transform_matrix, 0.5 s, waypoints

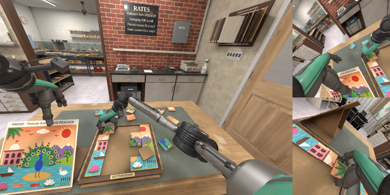R 596 -2 35, 0 -1 -100, 22 97 -1, 52, tips 15 14 124, 24 81 125, 7 80 125, -10 42 57, -21 41 52. L 514 148 249, -1 0 -100, -100 0 1, 94, tips 15 8 124, 23 -102 125, 7 -101 125, -10 -40 66, -21 -39 59. Base. Camera 148 -34 466, 82 -34 -47, -36 -93 5
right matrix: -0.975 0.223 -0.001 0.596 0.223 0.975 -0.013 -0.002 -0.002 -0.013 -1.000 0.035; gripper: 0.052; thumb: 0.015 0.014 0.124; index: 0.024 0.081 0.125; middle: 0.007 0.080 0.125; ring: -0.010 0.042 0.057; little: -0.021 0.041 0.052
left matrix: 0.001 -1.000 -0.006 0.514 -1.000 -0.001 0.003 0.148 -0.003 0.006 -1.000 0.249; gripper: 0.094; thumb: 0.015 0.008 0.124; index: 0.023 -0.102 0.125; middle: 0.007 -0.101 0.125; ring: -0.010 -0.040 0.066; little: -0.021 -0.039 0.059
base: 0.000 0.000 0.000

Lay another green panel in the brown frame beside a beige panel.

right matrix: -0.975 0.223 0.002 0.595 0.223 0.975 0.017 -0.003 0.002 0.017 -1.000 0.036; gripper: 0.054; thumb: 0.015 0.013 0.124; index: 0.024 0.082 0.125; middle: 0.007 0.081 0.125; ring: -0.010 0.042 0.056; little: -0.022 0.040 0.053
left index: 0.023 -0.101 0.125; middle: 0.007 -0.101 0.126; ring: -0.010 -0.040 0.065
